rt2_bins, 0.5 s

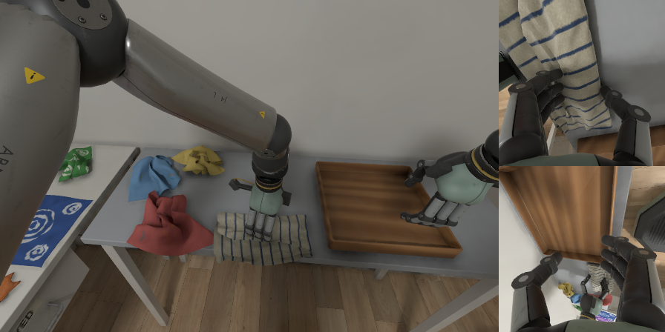R 509 -311 163, 35 16 -92, -94 6 -34, 60, tips 0 -40 145, 23 38 147, 0 38 146, -23 38 147. L 528 -4 19, 1 0 -100, 94 -33 1, 57, tips 0 38 145, 23 -37 147, 0 -36 147, -23 -36 147. Base. Camera 139 5 551, 75 7 -65, 9 -100 0

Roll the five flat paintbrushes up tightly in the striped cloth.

0 128 128 128 128 128 128 133 128 128 128 128 128 128 128 128 128 128 128 128 126 126 128 127 128 119 140 128 128 128 128 128 128 128 128 127 128 127 127 128 128 128
